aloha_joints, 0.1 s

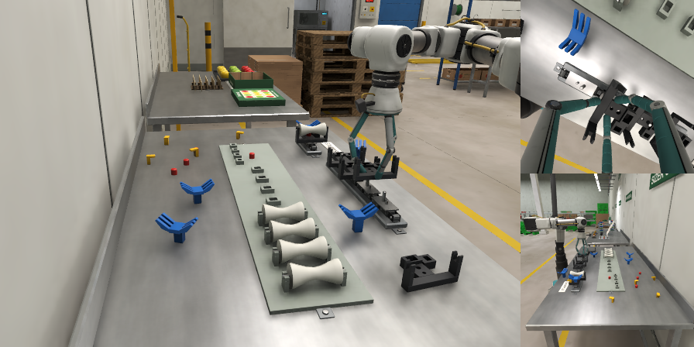R joints 90 131 -82 132 -85 91 -65, 174 -478 80, 0 0 -100, -41 -91 0, 32, tips 0 -21 199, 20 11 199, -20 11 199. Torso joints 294. Base. Camera 927 135 438, -53 -76 -37, -83 56 2
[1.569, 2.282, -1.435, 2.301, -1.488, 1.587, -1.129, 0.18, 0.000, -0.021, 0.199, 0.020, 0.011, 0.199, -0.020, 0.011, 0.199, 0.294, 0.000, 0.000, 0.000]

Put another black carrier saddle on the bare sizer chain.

[1.568, 2.276, -1.435, 2.300, -1.489, 1.586, -1.125, 0.10, 0.000, -0.016, 0.198, 0.007, 0.008, 0.195, -0.007, 0.007, 0.195, 0.294, 0.000, 0.000, 0.000]
